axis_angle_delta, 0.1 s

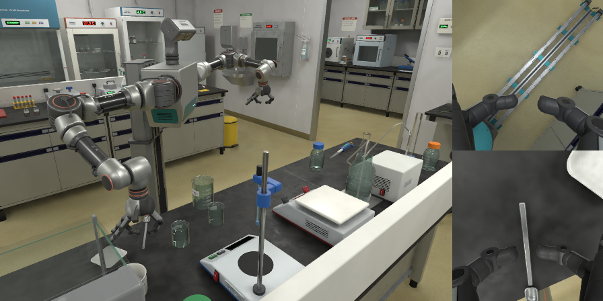R 110 -667 20, 0 0 -100, -96 -28 0, 20, tips 0 -20 129, 23 98 134, 0 18 131, -23 98 133. L 492 453 216, 5 46 -88, 100 -10 0, 22, tips 0 21 129, 23 -98 133, 0 -19 131, -23 -103 129. Base. Camera 484 -1472 653, -11 92 -37, 99 12 0

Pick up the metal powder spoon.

right position: -0.1 0.1 -0.2; thumb: 0.0 0.0 0.0; index: 0.0 0.5 -0.4; middle: 0.0 0.0 0.0; ring: 0.0 0.4 -0.4
left position: 0.0 0.0 0.0; gripper: 2.2; thumb: 0.0 0.1 0.0; index: 0.0 -0.4 -0.4; middle: 0.0 0.0 0.0; ring: 0.0 0.1 0.0
base: 0.0 0.0 0.0
